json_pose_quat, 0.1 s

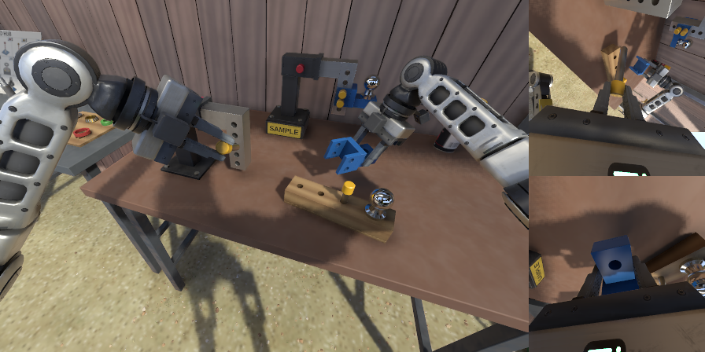R 561 -309 97, 8 30 -95, -95 -27 -17, 51. L 444 31 218, 24 -72 -65, 33 -57 75, 22. Base. Camera 125 -9 419, 76 -8 -65, -11 -99 0
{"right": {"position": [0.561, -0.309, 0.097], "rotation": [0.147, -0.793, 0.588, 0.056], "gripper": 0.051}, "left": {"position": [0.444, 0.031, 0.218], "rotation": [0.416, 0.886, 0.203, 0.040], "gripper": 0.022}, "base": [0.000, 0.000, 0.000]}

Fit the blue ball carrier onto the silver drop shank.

{"right": {"position": [0.574, -0.262, 0.101], "rotation": [0.138, -0.750, 0.645, 0.058], "gripper": 0.041}, "left": {"position": [0.455, 0.057, 0.206], "rotation": [0.426, 0.886, 0.152, 0.098], "gripper": 0.013}}
